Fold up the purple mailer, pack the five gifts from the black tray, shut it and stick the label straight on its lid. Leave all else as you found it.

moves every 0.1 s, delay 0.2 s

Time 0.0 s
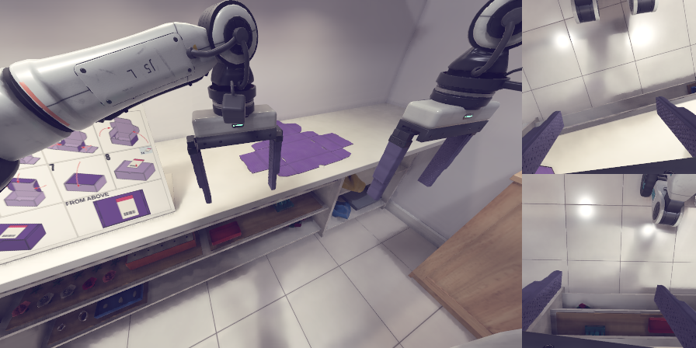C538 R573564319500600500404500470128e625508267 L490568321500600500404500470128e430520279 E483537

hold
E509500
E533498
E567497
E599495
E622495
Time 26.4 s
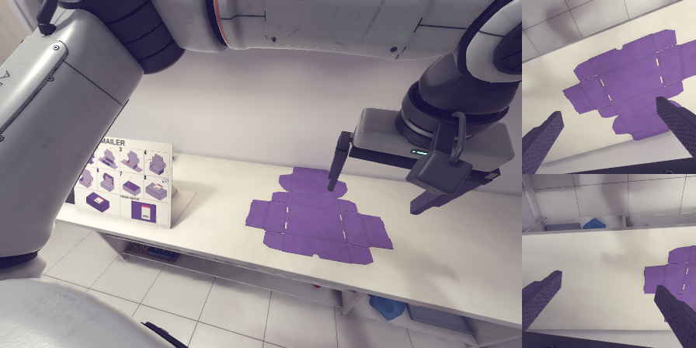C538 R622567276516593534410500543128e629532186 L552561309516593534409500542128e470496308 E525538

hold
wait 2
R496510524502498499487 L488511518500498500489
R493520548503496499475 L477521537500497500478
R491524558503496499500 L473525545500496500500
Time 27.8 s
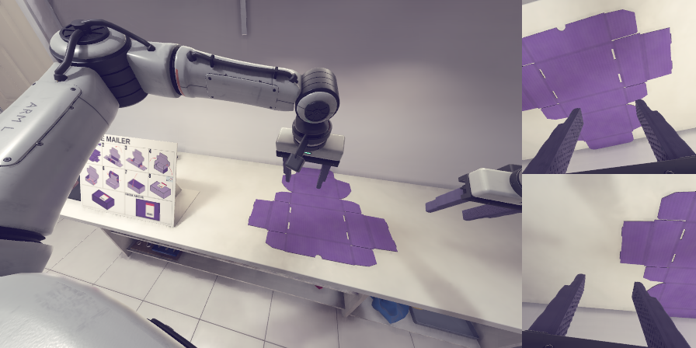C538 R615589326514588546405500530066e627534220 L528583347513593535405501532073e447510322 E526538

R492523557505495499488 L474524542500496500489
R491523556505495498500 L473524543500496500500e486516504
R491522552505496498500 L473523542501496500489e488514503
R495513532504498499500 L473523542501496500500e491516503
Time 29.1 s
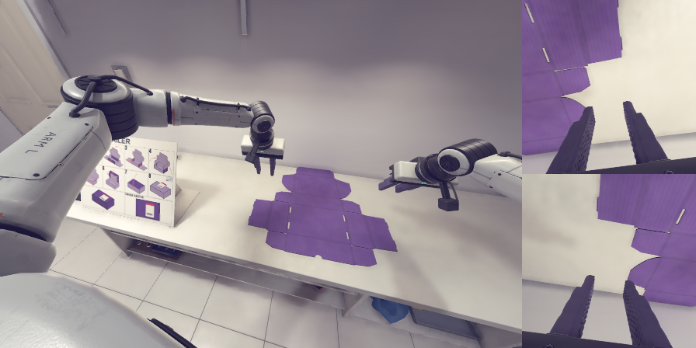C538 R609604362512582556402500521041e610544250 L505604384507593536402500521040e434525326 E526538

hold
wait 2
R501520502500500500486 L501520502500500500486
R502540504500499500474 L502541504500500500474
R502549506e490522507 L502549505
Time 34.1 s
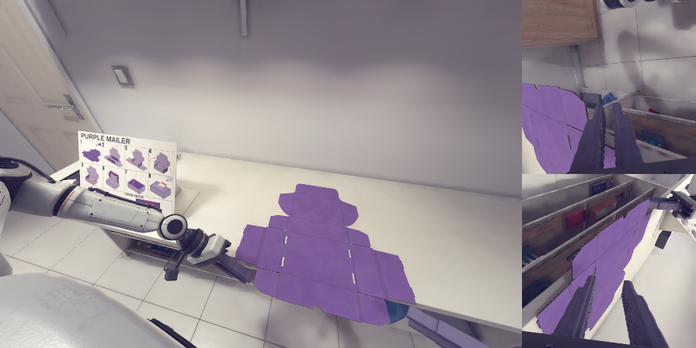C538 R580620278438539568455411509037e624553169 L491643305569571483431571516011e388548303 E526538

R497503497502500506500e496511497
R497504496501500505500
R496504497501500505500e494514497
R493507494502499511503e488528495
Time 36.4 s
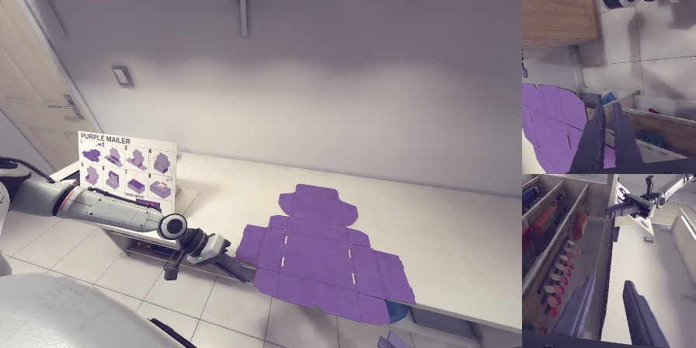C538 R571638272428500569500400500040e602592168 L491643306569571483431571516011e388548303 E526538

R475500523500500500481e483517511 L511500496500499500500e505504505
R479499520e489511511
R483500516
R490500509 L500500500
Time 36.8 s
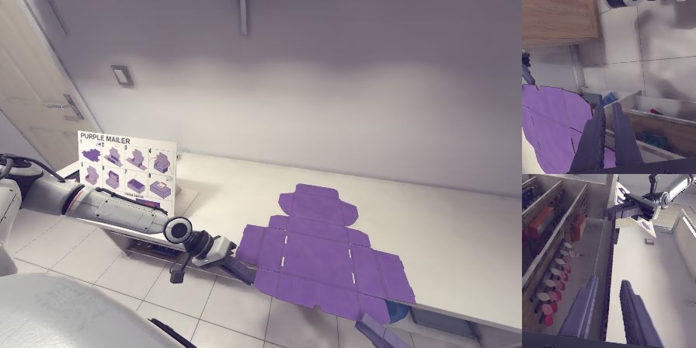C538 R559638282427500568500400500021e595601172 L495644304569571484431571516011e391550305 E526538

hold
hold
R501500499500500500480
R500500500
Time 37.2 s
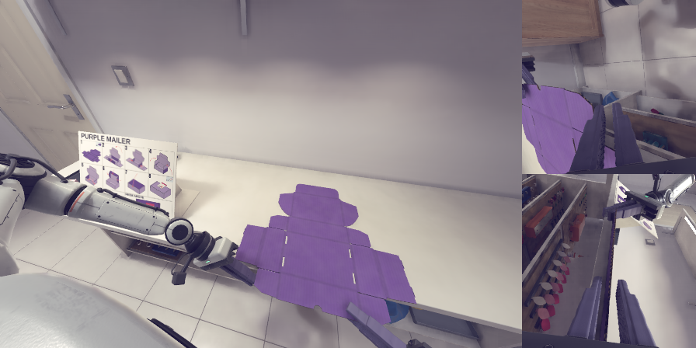C538 R555638287427500568500400500021e593603175 L496644304569571484431571516011e391550306 E526538

hold
hold
hold
hold
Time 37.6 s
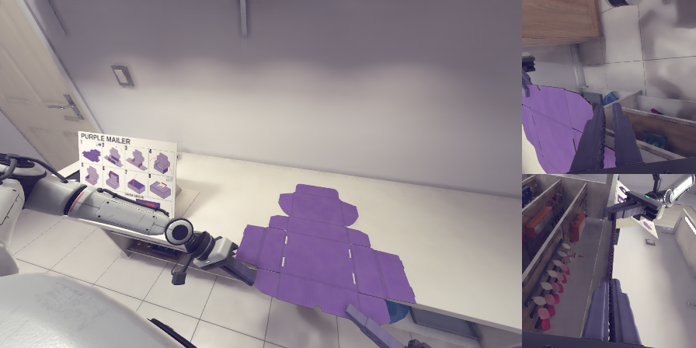C538 R555638287427500568500400500003e593603175 L496644304569571484431571516011e391550306 E526538

L505484499e496496497
L511468497e495492496
L520465495501500501500
L527471494501500502500
L531482492501500505500
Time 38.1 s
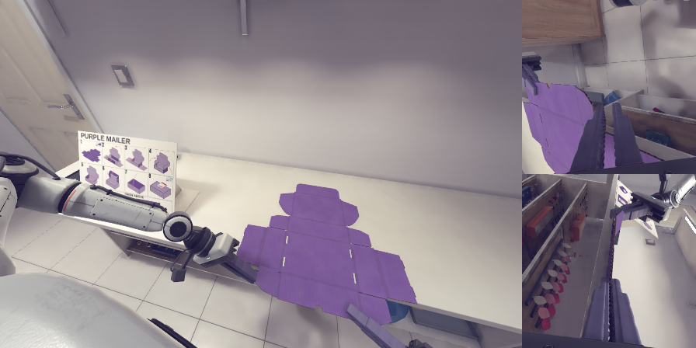C538 R555638286427500568500400500003e593603175 L498637303569571484431571516011e389548304 E526538

L533493492502500509500
R500500500 L531504493502500513500
L527511494503500514500
L519515496503499512500
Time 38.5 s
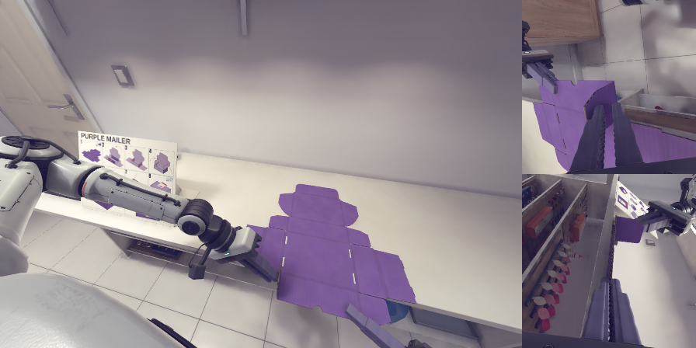C538 R555638286427500568500400500003e593603175 L511628300562577486425564518011e401545314 E526538

L512516497502499509500
L505511499501500505500
R500500500500500500500 L500501500500500500500
L491481502499500495500
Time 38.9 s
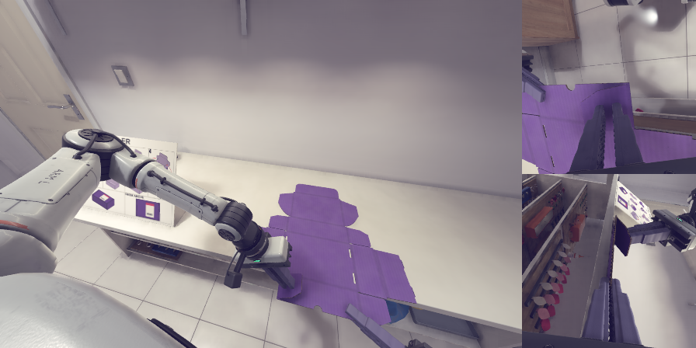C538 R555638286427500568500400500003e593603175 L520634298547588490414548520011e421547324 E526538

L483462504498501492507e458478486
Re500500501 L479454509495502493500e455475480
R499499499e500501500 L478455514491504495523e458484478
R498495491498500500500e503495489 L480463518487507497500e469500481
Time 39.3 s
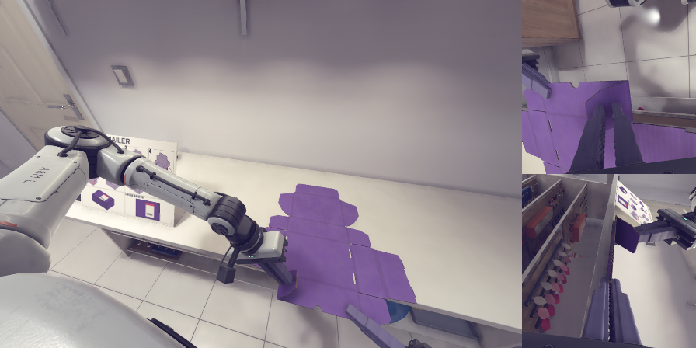C538 R555638286427500568500400500003e593603175 L516627299551585488417553519011e412543321 E526538

R496490483497500500500e505488480 L482469521484509497500e483511488
R495487478497500501500e506484476 L481471522482511497516e495510496
R494485474497500502500e506482474 L478468526480512497500
R493484472497500502500e503481472 L481476528479512496505
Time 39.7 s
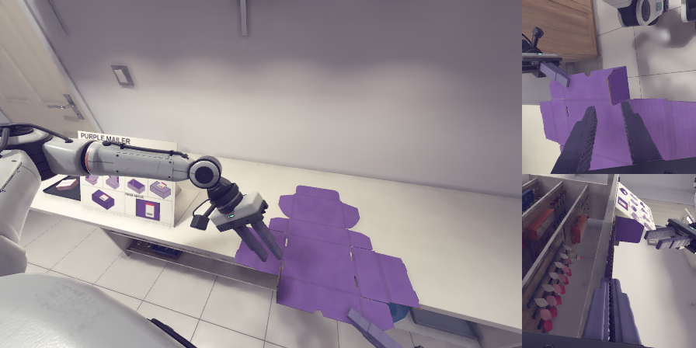C538 R554636283427502568500400503003e594600170 L507610307554578469422560516034e398541313 E526538

R492483471497499501500e496482471 L492504528482510495500
R493484472497499501500 L501531528486507496505
R494485475497500502500 L504540526488506497500
R494486476498500502500e496482478 L504537523490505497500
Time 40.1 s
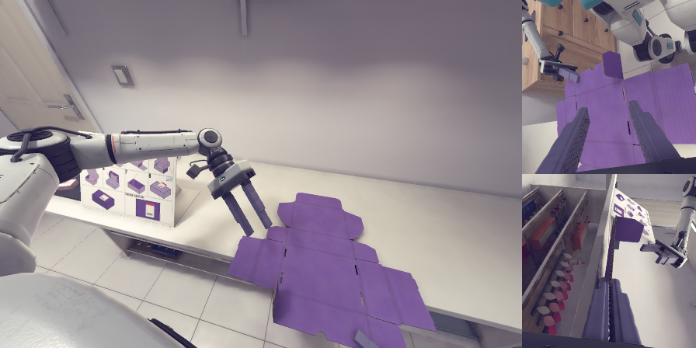C538 R551629270427505569501400509003e595591157 L500603319551562440428569510055e405546317 E526538

R493485474497500502500e491482476 L502523513494503498500
R493484473497500501500 L501509504
R495490482
R498497495500499501500
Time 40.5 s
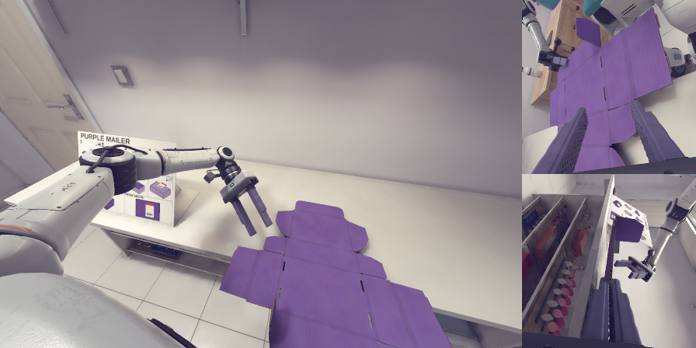C538 R548622259428508569503401514003e593582146 L501616328549549427432574504060e423557323 E526538

R500499501
hold
L500502499
L506513496
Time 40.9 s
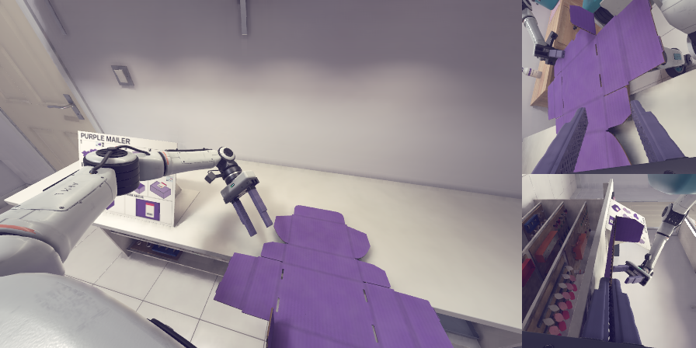C538 R547619254427508568504401516003e593577142 L501617329548549428432573504060e423557323 E526538

L513525493500501500500e513519498
L513526493e513519497
L510521494501500500497e508512498
L512512495501500500497e509507500
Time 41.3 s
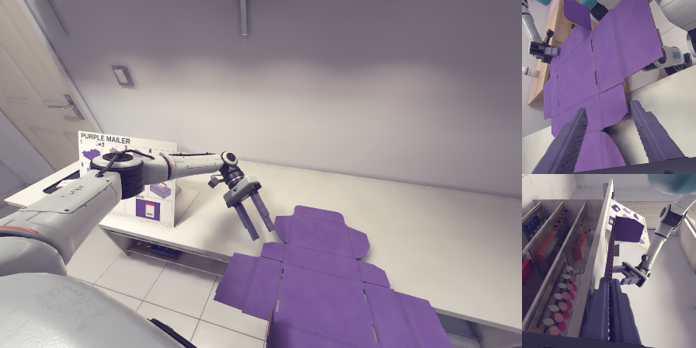C538 R547619254427508568504401516003e593578143 L504623327548549427432573505060e426561323 E526538

L518503495e511502501
L518495496
L514490498500500500460
L509490499500499500460
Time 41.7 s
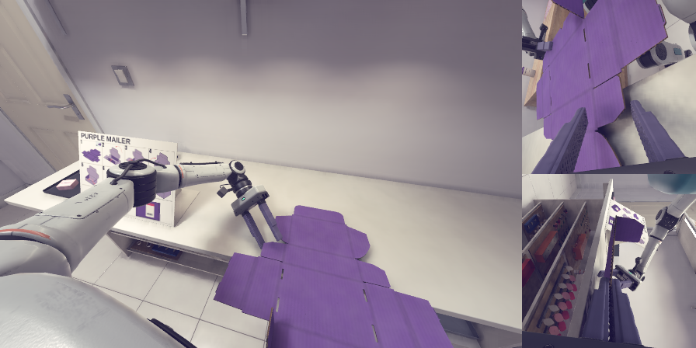C538 R547620254427508568504401516003e593578143 L510629325548550427432573506057e431565322 E526538

L505494500500500500480
L502497500
L501499500
hold
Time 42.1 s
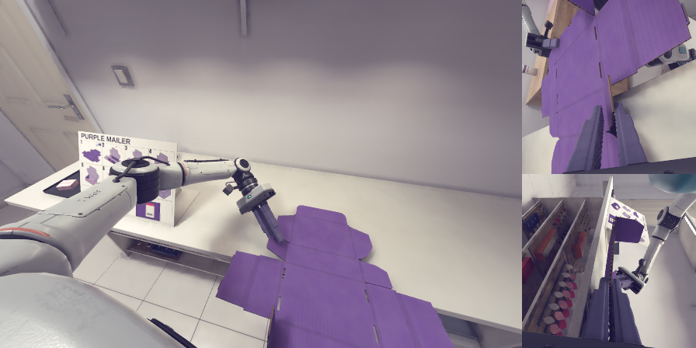C538 R547620254428508569504401516003e592578142 L514625324548550428432573506016e433564323 E526538

L500500500500499500484
hold
L499500500500500500500
hold
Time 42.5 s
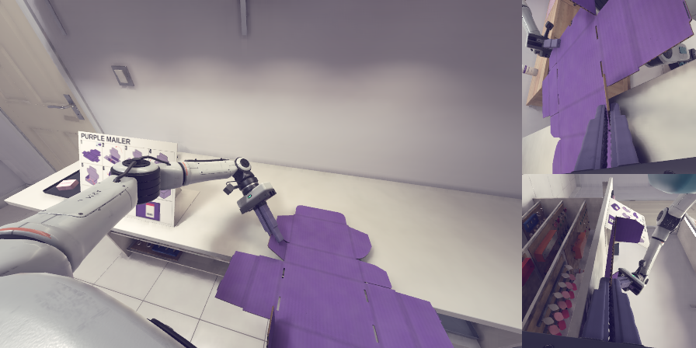C538 R547620254428508569504401516003e592578142 L514625324548550428432573505002e433564323 E526538

hold
R500502503499499500500 L501501503501501502500
R501503506497499501500 L502501506503501505500
R502503508492499502500 L503499507508501506500
R502502510487499503500 L503498507513501505500
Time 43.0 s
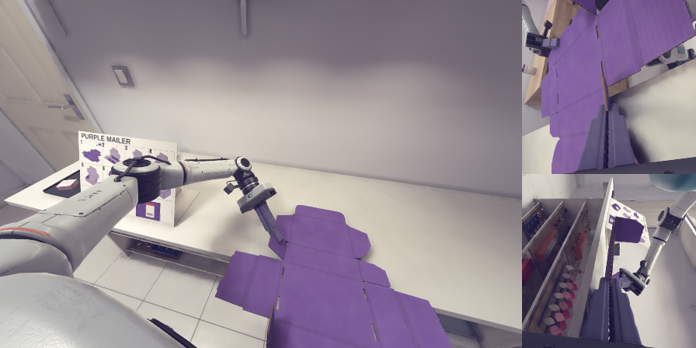C538 R547620255428509569504402517003e593578143 L514625325547552428430572506002e433564323 E526538

R502501512483499504500 L502497507516500505500
R503502514480498504500 L502496507518500506500
R503502516479498505500 L503496507521499506500e486473502
R503502517477499506500 L503496505523499505500e486472501
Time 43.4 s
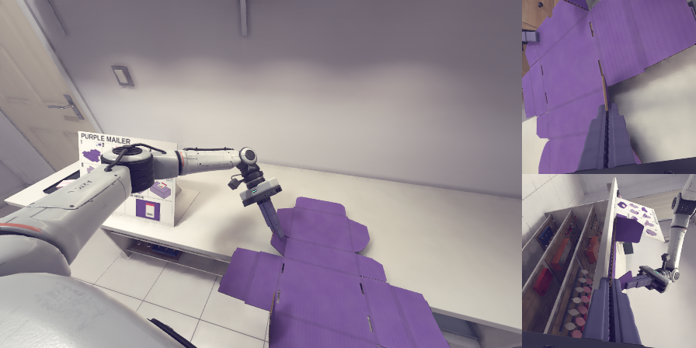C538 R548621260427519565509408537003e601575148 L515624328540570441424562521002e431557325 E526538

R503501518476499506500 L503496504524498504500e488473500
R504502519476499506500 L503497503525497504500
R504503520475499506500 L503498501525496504500
R504503521475499506500 L502499500525495504500
